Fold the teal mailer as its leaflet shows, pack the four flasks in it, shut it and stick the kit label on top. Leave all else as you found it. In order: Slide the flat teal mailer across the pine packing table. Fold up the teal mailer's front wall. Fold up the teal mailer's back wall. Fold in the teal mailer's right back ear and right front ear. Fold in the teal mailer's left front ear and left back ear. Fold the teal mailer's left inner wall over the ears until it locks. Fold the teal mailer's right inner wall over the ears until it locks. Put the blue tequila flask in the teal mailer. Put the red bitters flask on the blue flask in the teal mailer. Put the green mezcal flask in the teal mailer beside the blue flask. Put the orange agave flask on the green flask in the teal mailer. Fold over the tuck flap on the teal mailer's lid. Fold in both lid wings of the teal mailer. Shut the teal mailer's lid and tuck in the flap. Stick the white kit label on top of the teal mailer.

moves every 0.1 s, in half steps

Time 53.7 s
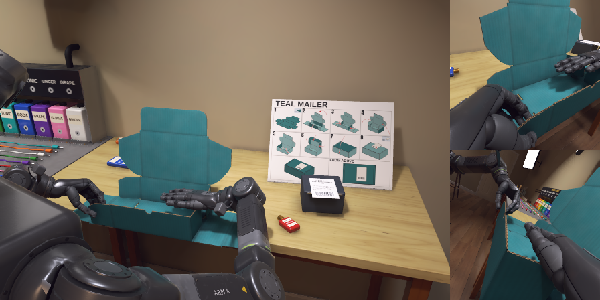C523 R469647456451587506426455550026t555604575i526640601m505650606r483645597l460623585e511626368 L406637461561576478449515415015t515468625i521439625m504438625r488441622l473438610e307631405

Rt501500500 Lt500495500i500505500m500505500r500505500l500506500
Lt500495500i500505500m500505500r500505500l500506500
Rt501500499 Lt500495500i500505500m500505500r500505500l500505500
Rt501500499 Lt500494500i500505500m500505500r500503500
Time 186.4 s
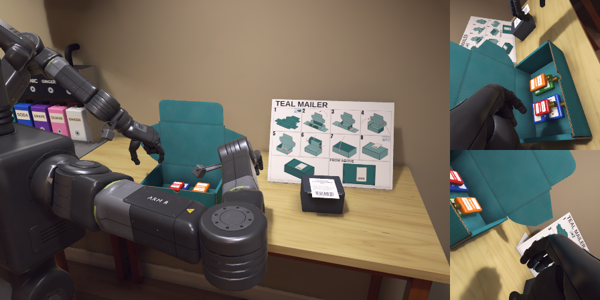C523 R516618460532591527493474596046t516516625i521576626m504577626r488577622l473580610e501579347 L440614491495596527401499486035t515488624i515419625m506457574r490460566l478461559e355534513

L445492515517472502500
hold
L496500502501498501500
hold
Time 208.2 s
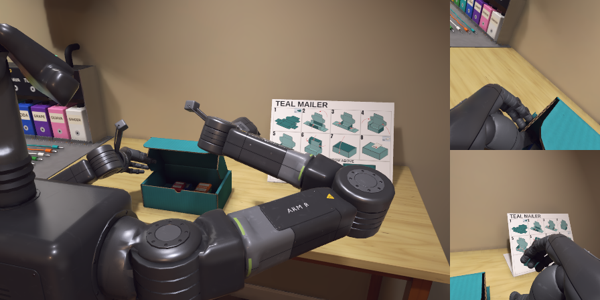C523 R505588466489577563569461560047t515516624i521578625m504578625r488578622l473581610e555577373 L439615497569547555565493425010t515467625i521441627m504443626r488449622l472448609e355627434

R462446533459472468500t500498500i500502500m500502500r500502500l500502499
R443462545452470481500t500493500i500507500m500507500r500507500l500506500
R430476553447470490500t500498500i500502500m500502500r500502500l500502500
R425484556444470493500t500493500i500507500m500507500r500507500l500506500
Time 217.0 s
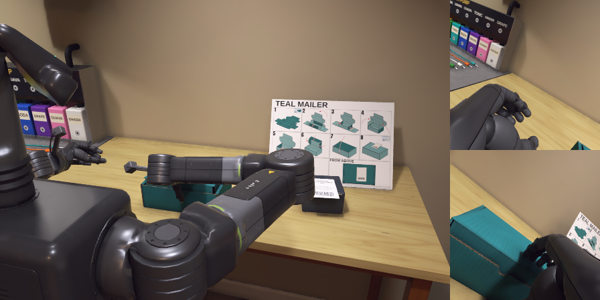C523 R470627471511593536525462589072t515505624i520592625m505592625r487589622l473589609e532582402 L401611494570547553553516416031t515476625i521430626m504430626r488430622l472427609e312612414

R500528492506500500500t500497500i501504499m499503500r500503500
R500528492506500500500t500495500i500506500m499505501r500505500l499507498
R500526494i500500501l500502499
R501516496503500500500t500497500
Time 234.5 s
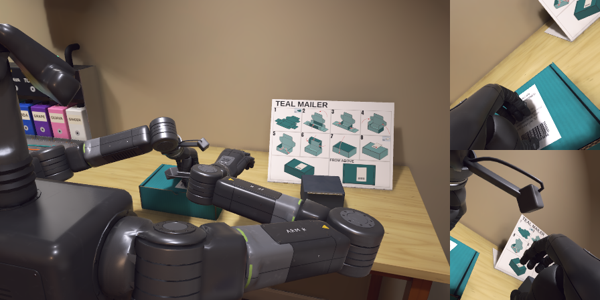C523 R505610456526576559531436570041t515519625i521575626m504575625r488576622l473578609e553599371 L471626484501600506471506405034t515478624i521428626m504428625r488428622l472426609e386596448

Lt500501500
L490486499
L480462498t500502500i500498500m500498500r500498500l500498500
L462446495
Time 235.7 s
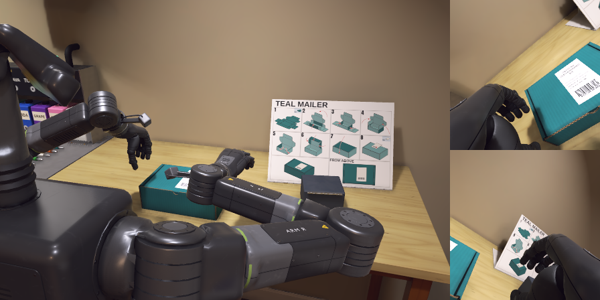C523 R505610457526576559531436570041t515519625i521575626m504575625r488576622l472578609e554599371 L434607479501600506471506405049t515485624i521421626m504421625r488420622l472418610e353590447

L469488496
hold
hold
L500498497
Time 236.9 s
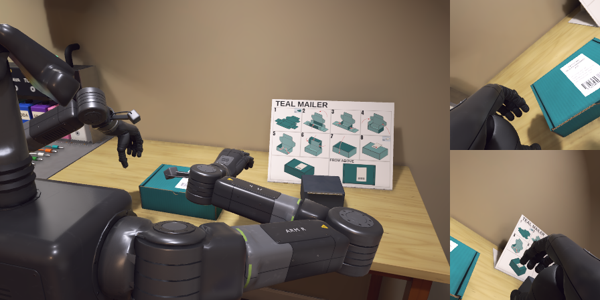C523 R505609456526576559531436570041t515519625i521575626m504575625r488576622l473578609e553599372 L430605478501600506471506405051t515486624i521420626m504420625r488419622l472417609e350589447

hold
hold
hold
hold
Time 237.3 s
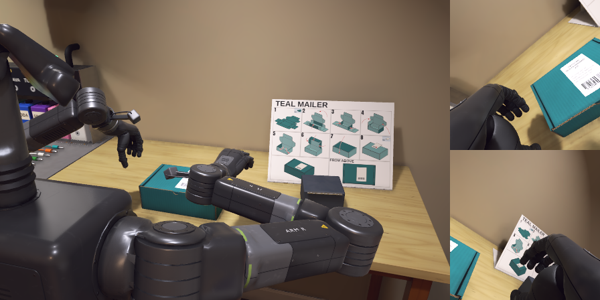C523 R505609456526576559531436570041t515519625i521575626m504575625r488576622l472578609e553599372 L430605478501600506471506405051t515486624i521420626m504420625r488419622l472417609e350589447

done
